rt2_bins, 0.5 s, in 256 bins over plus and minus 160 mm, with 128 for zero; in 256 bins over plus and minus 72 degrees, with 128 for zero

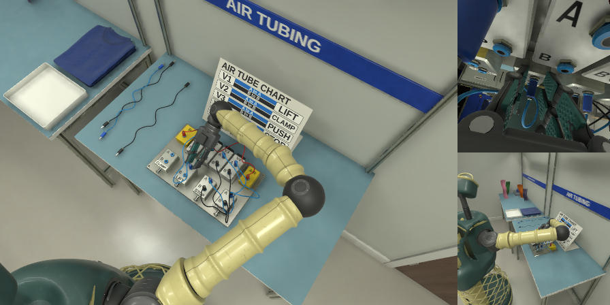R 588 -308 73, -63 49 -61, -61 -79 0, 27. Base. Camera 90 -446 1191, 43 0 -90, -1 -100 0

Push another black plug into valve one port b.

0 130 126 140 128 128 128 204 128 128 128
